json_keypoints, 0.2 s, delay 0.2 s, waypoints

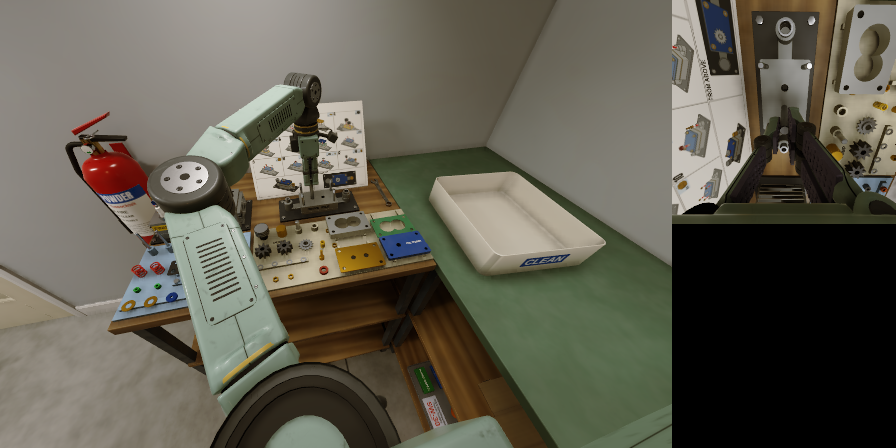R 836 -115 118, 0 0 -100, -100 6 0, 9. Camera 234 -23 511, 68 -20 -70, -28 -96 0
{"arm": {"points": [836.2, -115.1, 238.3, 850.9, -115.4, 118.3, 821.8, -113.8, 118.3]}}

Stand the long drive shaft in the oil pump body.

{"arm": {"points": [836.6, -114.2, 223.6, 849.9, -115.5, 103.6, 823.1, -113.6, 103.7]}}
